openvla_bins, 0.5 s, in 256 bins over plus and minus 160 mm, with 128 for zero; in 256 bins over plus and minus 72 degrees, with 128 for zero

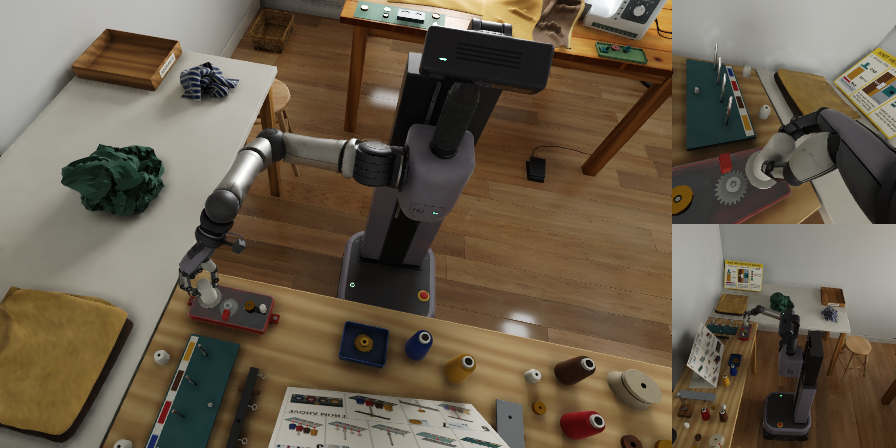R -299 145 892, 11 80 59, -87 36 -33, 26, tips 12 19 104, 20 56 105, 5 58 105, -8 36 47. Base. Camera 1728, 6 -55 -83

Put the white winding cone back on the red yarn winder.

127 133 136 128 128 128 35 128 128 128 128 128 128 128 128 128 128 128 128 128 128 128
